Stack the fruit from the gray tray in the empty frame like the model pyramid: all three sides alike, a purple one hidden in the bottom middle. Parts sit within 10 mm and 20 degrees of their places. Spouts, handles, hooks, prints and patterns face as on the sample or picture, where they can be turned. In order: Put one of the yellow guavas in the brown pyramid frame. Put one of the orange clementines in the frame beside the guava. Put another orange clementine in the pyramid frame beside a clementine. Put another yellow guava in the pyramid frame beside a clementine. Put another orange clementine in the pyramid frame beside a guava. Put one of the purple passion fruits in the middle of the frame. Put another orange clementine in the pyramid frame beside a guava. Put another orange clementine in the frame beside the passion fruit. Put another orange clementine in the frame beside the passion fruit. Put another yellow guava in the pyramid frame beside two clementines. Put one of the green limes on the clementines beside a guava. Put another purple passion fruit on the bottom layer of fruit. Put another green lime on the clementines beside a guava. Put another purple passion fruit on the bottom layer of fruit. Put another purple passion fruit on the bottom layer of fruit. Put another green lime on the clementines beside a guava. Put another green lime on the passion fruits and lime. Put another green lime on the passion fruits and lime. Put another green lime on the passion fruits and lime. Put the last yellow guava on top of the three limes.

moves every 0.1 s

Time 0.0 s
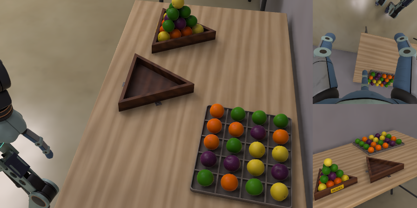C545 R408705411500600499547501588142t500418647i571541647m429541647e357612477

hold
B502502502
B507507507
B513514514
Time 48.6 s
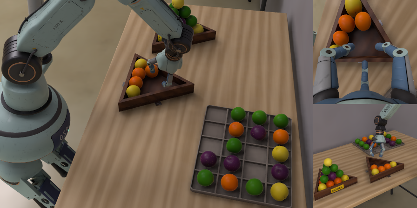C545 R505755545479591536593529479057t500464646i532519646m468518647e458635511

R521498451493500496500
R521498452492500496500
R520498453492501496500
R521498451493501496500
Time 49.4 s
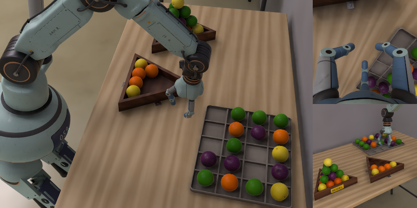C545 R522753501491598517595514473057t500464646i532519646m468518647e460637497

R521498452492500496500
R521499452493500496500
R520499452493501496500
R520500452493501496500
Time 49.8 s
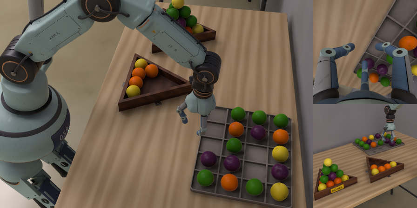C545 R531753479496600506596506471057t500464646i532519646m468518647e463641490

R520504454494500496500
R519509456494500497500
R514515469496501498500
R508518482
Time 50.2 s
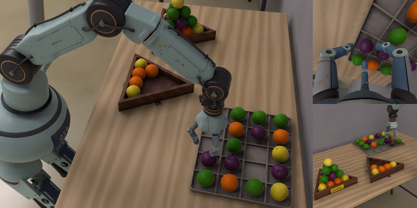C545 R538756461500600499596500471057t500464646i532519646m468518647e467648484

R503512494
hold
R500500500
R500500500
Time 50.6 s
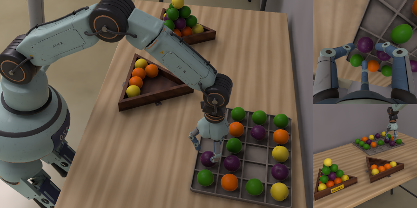C545 R539759459500600499596499470057t500464646i532519646m468518647e468651483

hold
hold
hold
R500506500
R501513500
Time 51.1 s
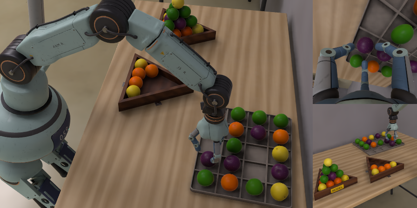C545 R539761459500600499596499470057t500464646i532519646m468518647e468651482

R501517500501499500500
R501517501
R500513500
R500509500t500504500i496498500m505498500
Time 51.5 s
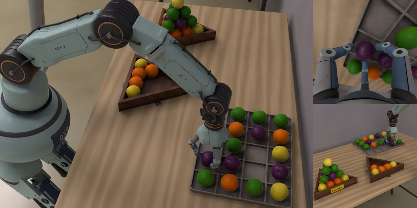C545 R539768459500600499596500471057t500464646i532519646m468518647e471655482

R500505500
R500503500t500504500i496497500m505498500
Rt500504500i496497500m505497500
R500501500t500501500i499499500m502498499
Rt500504499i494497498m506496498
